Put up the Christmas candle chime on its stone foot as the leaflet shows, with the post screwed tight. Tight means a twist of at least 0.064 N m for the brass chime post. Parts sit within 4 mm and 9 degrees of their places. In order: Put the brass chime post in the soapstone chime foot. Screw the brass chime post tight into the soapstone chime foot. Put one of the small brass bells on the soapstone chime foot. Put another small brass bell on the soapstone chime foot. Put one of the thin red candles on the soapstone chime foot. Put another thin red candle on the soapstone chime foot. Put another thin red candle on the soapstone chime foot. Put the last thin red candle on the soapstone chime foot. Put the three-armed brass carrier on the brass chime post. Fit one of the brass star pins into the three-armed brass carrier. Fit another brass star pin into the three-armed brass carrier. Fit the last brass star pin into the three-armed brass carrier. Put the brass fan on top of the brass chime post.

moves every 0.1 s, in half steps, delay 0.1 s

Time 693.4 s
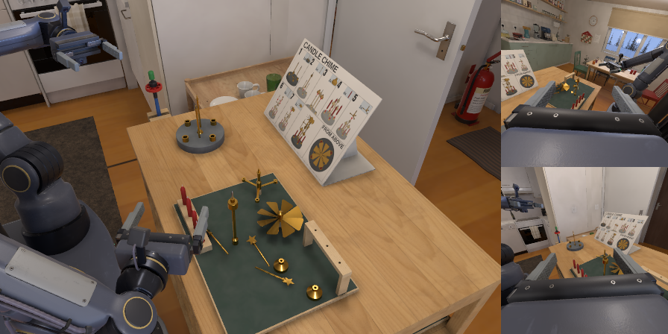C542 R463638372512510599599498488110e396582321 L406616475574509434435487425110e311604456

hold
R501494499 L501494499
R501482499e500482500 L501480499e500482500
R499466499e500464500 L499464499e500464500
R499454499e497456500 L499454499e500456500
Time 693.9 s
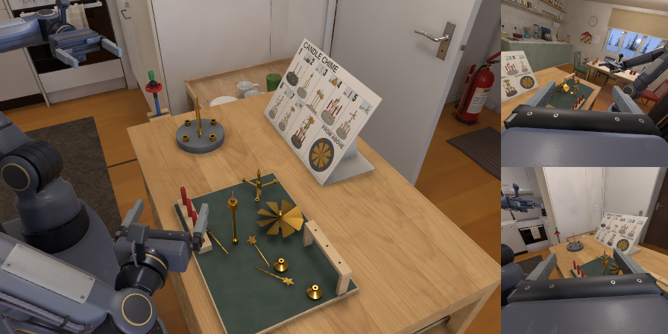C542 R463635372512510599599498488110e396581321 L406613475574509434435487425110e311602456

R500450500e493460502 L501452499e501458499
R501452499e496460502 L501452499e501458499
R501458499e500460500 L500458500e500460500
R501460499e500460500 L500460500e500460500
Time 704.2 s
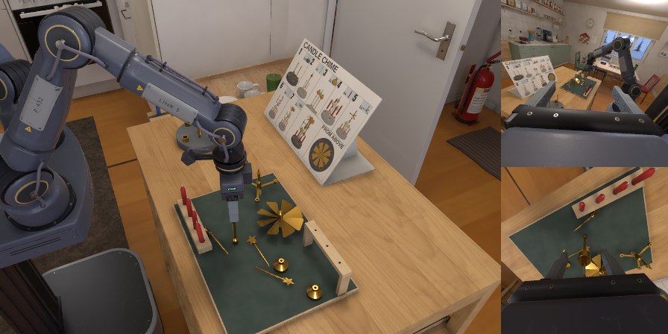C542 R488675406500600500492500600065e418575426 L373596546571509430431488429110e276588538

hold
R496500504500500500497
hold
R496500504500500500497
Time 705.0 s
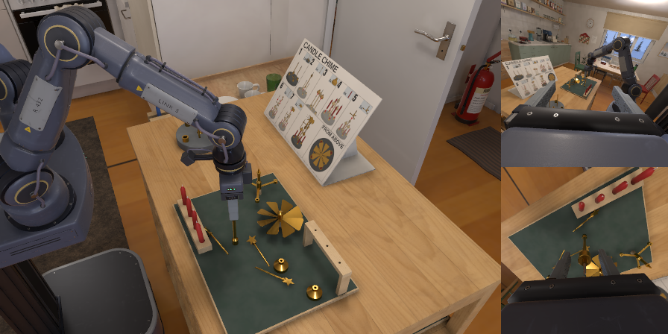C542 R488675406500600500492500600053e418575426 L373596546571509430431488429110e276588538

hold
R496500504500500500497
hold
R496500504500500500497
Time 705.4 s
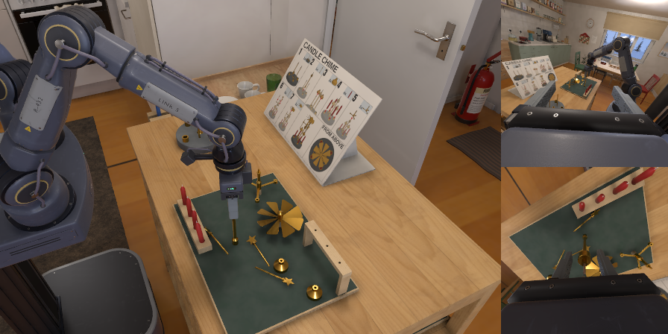C542 R488675406500600500492500600047e417575426 L373596546571509430431488429110e276588538

hold
R496500504500500500497
hold
R496500504500500500497
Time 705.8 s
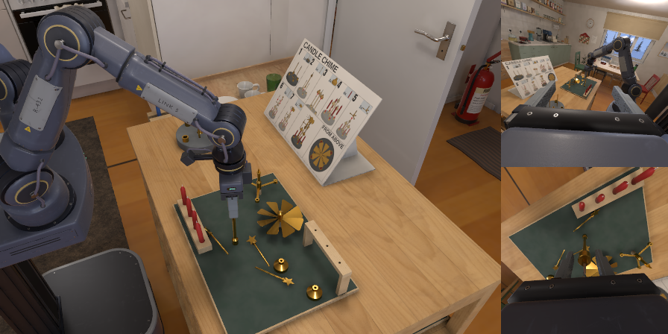C542 R488675406500600500492500600041e417574426 L373596546571509430431488429110e276588538

hold
R496500504499500501497
hold
R497500503500500500497
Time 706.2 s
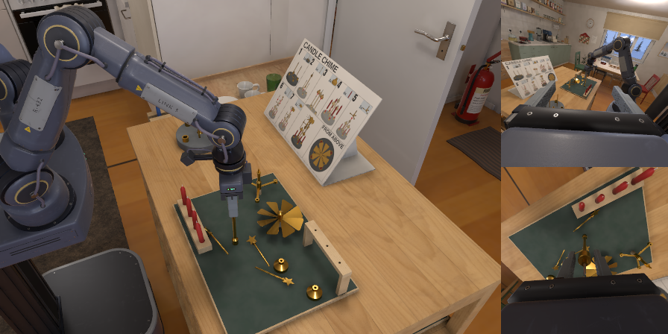C542 R488675406500600500492500600035e418575426 L373596546571509430431488429110e276588538

hold
R496500504500500500497
hold
R496500504499500499497
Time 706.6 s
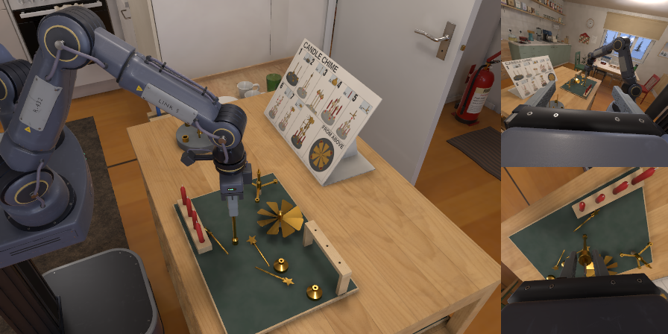C542 R488675406500600500492500600029e418575426 L373596546571509430431488429110e276588538

hold
R496500504500500500497
hold
R496500504499500501497 L498506514
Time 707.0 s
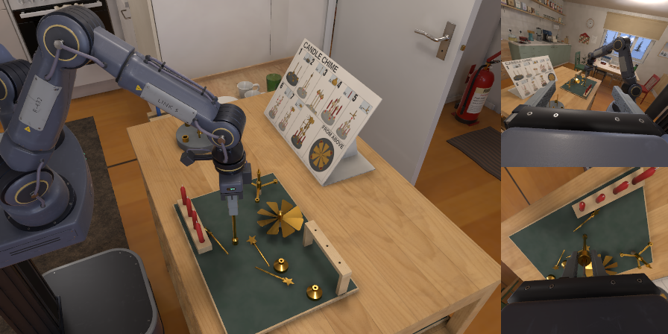C542 R488675406501600500492500600024e417574426 L373596546571509430431488429110e276588538

hold
hold
hold
R496474504500500500500e523512478
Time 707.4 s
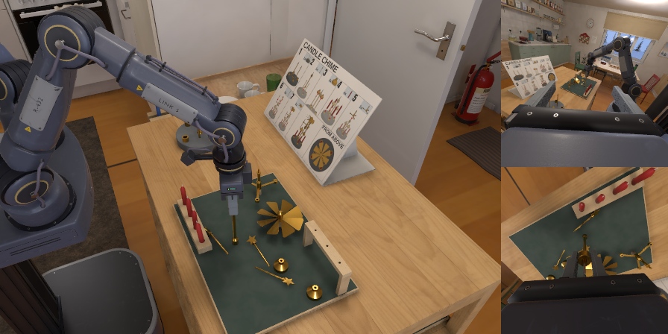C542 R488675406500600500492500600023e418575426 L373596546571509430431488429110e276588538

R495446512500496500500e510504477
R485436543500474500500
R476438576500448500500
R470442600499430501500
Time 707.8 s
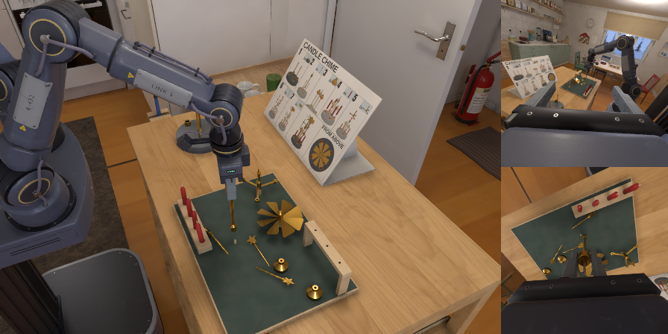C542 R486664412500600500478500598023e412571426 L373596546571509430431488429110e276588538

R467448610497422500500
R464450616500418500500
R465450615500418500500
R467450613499418501500e503500494
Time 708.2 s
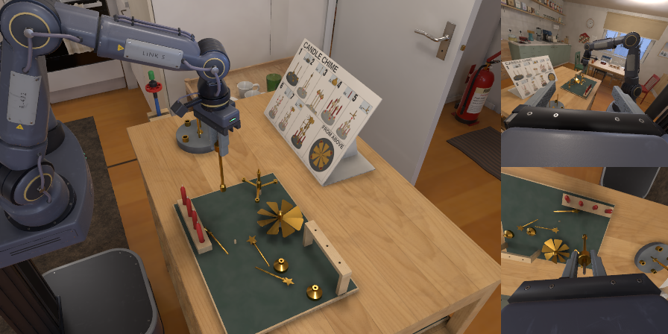C542 R479652435501600500427501568023e404567425 L373596547571509430431488429110e276588538

R464450619499416501500e504502501
R465458618499418501500
R464462622500414500500
R464470622501412501500
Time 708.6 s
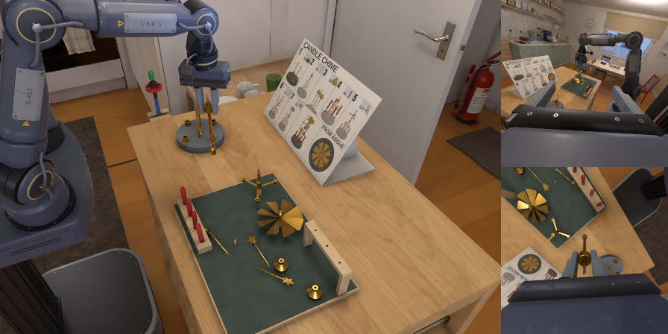C542 R471641464501600499400501502023e401567431 L373596547571509430431487428110e276588538

R464478625499410501500
R466484623500410500500
R466486623500412500500e521516522
R466486623500412500500e521520527
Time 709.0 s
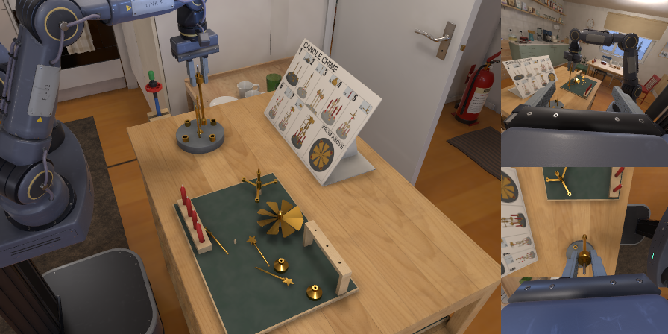C542 R464637487500600499417500444023e404571440 L373596547571509430431487428110e276588538

R467486625500412500500e524526527
R472488616500418500500e525528526
R477496601500430500500
R486514574503450500500
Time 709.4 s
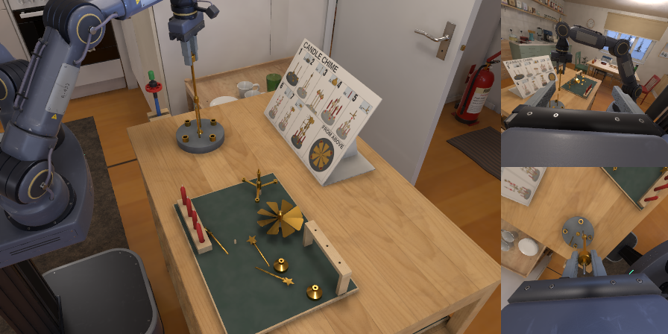C542 R455635515500600499473499404023e407584460 L373596547571509430432487428110e276588538

R493534546503472500500
R498544523501488499500
R499550510
R500552506
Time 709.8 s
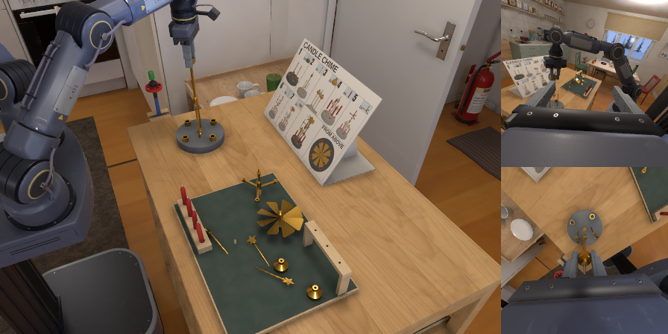C542 R454644520501600499486499401023e408587463 L373596547571509430432487428110e276588538

R502552504
R502552504
R502552504
R500550503
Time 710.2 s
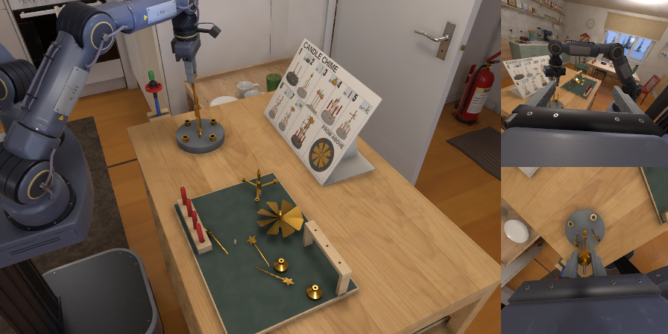C542 R454656520501600500486500401023e409587463 L373596547571509430432487428110e276588538

R500544503
R502526504
hold
hold
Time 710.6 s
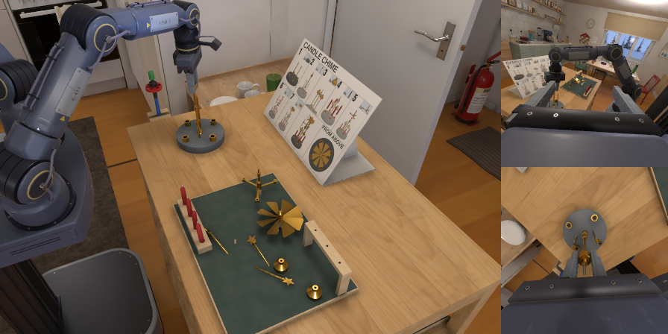C542 R454664520501600500486500401023e410589463 L373596547571509430432487428110e276588538

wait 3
R503500506
R504500504
L498500509500500500500
hold
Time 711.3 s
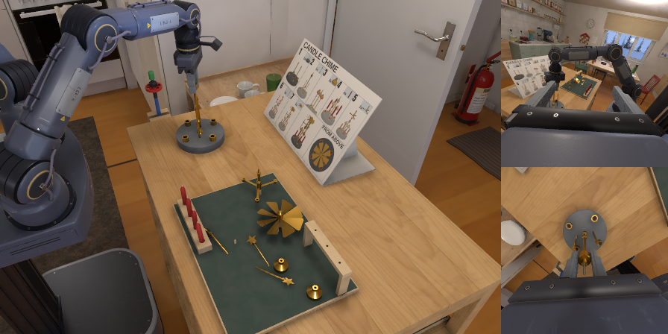C542 R455664520501600500486500401023e410589463 L373596547571509430431487428110e276588538

R500498506 L498502511
R500500506
R502510504
R501522501
R501526501
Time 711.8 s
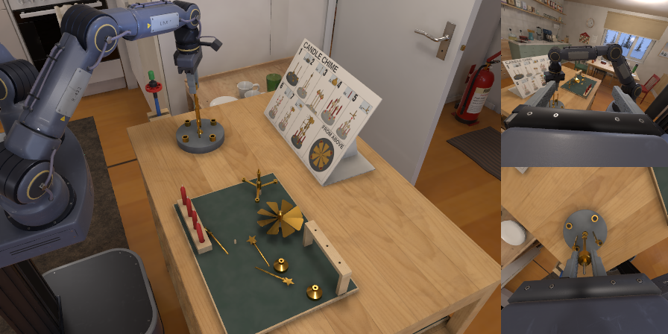C542 R455665520501600500486500401023e410589463 L373596547571509430431487428110e276587538

R500524503
R502516504
hold
R499502504500498500497
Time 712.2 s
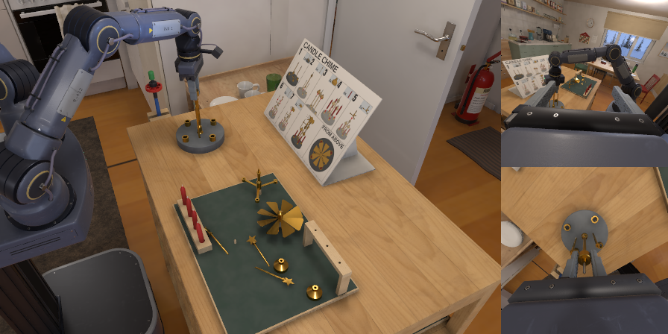C542 R455669519501600500486500401023e411590464 L373596547571510430431487428110e276587538

hold
hold
hold
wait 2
R500502506500546500500e502476472
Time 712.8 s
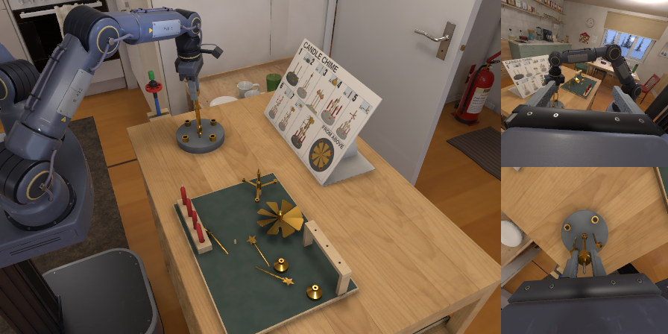C542 R455669519501600500487500401023e411590464 L373596547571509430431487428110e276587538

R500502506501590501500
R500502506501602501500
R499502504500604500500 L499502510
R499502504500604500500e489474482
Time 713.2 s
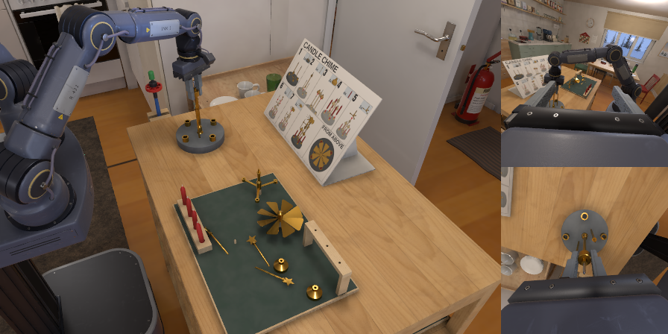C542 R455669520500600500431500428023e408590466 L373596547571509430431487428110e276587538

R499500504500604500500
R499500504500604500500
R499500504501604499500 L496502510
R499500504501604499500
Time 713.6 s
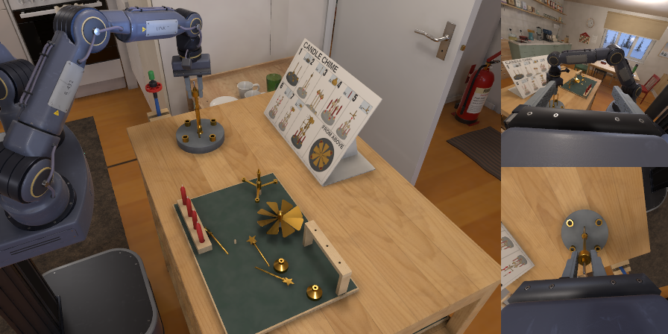C542 R455669520500600499400500499023e403591470 L373596547571509430431487428110e276587538

R497500503500606500500e488480486
R497500503500604500500
R497500503500604500500
R496500504500604500500
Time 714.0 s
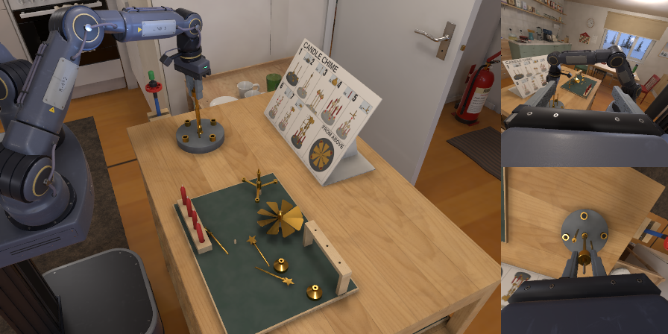C542 R455669520500600500430500571023e398592473 L373596547571509430431487428110e276587538

R496500504500606500500
R496500504500606500500e488486492
R496500504500604500500
R496500504500604500500
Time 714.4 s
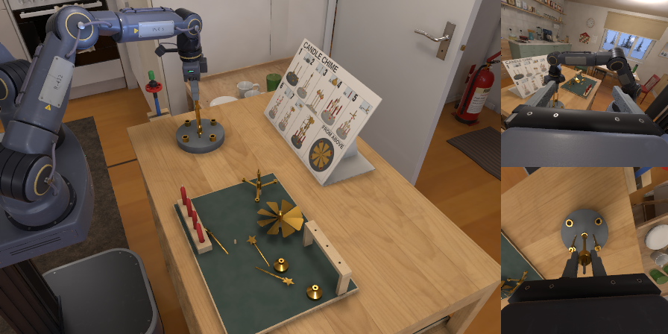C542 R455670519501600500503500600023e394594477 L373596547571509430431487428110e276587538

R495500506500604500500
R495500506500602500500
R496500507503604500500e491490495
R496500507503606500500
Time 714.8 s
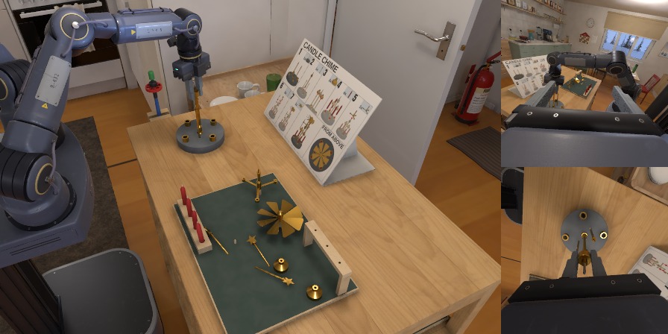C542 R455670519500600499573500568023e391597480 L373596547571509430431487428110e276587538

R496500507500602500500
R496500507500604500500
R496500507501598499500
R496500507501562499500
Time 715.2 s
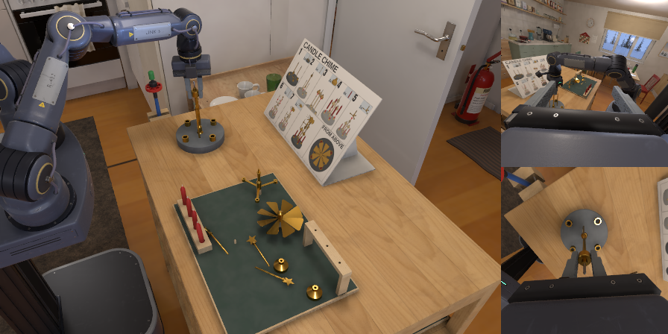C542 R455670519501600499599499487023e387601484 L373596547571510430431487428110e276588538

hold
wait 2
R497500506500498500509
hold
hold
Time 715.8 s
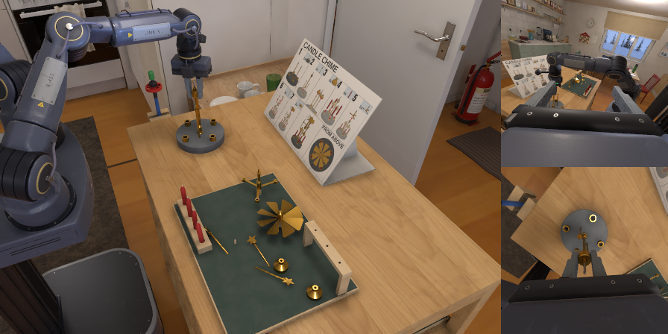C542 R455670519501600499598499478023e387602484 L373596547571509430431487428110e276588538

hold
R500500506
R502500504500500500500
R502500504500476500500e512472481
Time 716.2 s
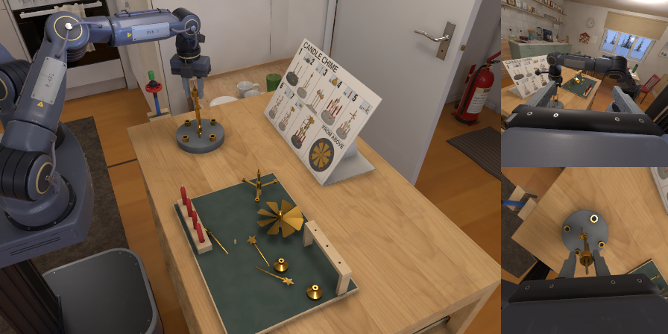C542 R455670520501600500598499479032e387602484 L373596547571509430431487428110e276588538

R502500504500430500500
R502500504500400500500
R502500504500392500500e523458466
R502500504497392500500
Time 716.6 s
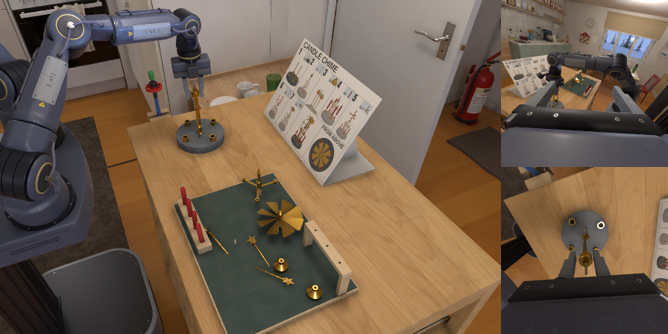C542 R455670520500600500591500542032e389599482 L373596547571509430431487428110e276587538

R502500504497388500500
R502498504500390500500
R502498504500390500500
R502500504499390499500e527460459
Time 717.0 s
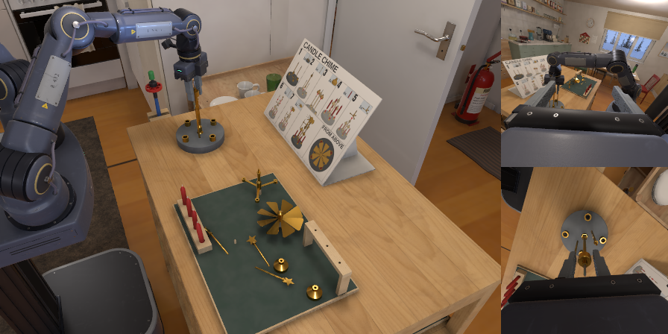C542 R455670519500600500539500592032e391596479 L373596547571509430431487428110e276587538

R502500504499390499500
R499500504499390501500
R502500504499390501500
R502500504499390499500e531464455 L499502510
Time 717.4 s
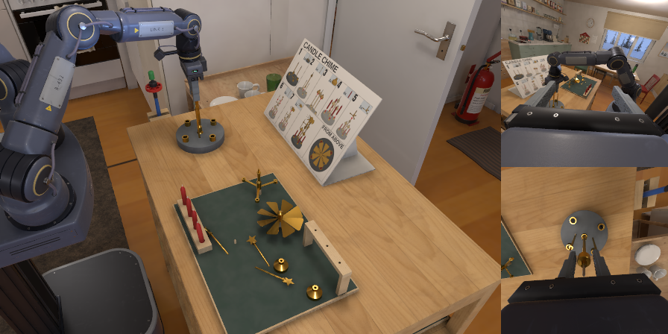C542 R455670519500600500457500590032e396593476 L373596547571509430431487428110e276587538

R502500504499392499500
R499500504499392501500
R502498504499392501500
R502500504499388499500e532466451
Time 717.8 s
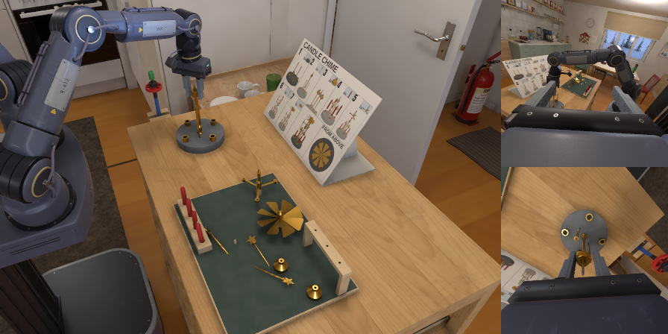C542 R455670519500600500404500529032e400591472 L373596547571509430431487428110e276588538

R502500504500390500500
R500500506500392500500
R502500504500390500500
R500500503499392499500e532470448
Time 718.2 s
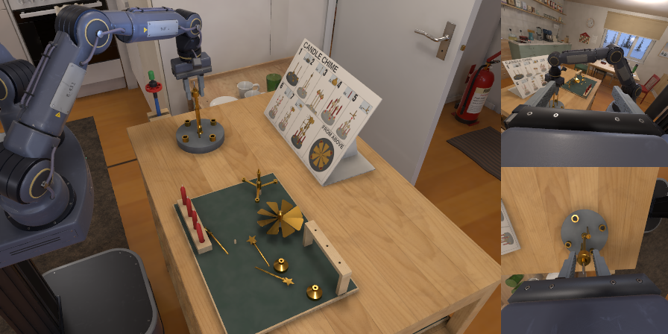C542 R455670520500600500414500448032e405590468 L373596547571509430431487428110e276587538

R502500504499388499500
R500500506497388500500
R502500504499392501500
R502500504500390500500
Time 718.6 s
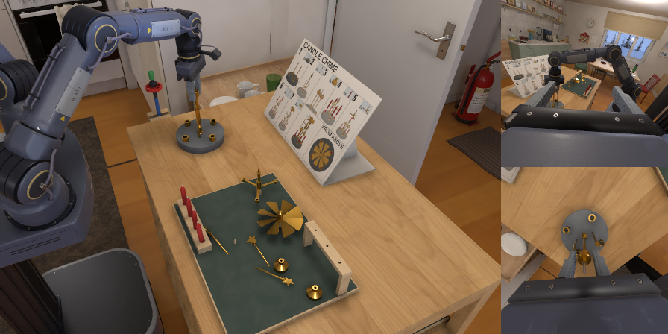C542 R455670520500600499482500402032e410590465 L373596547571509430431487428110e276587538

R502502504500390500500e532478445
R499502504499392499500
R500500506497392500500
R502500504499416501500
